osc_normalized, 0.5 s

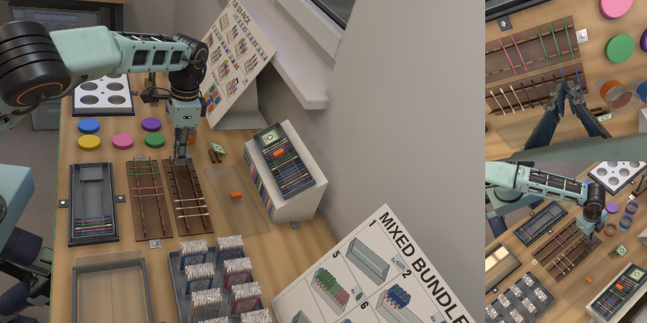R 453 195 52, 2 1 -100, -27 96 0, 8. Camera 480 -592 701, 13 77 -63, 98 -2 18

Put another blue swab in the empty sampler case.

[0.000, 0.003, -0.081, 0.000, 0.000, 0.000, 0.87]
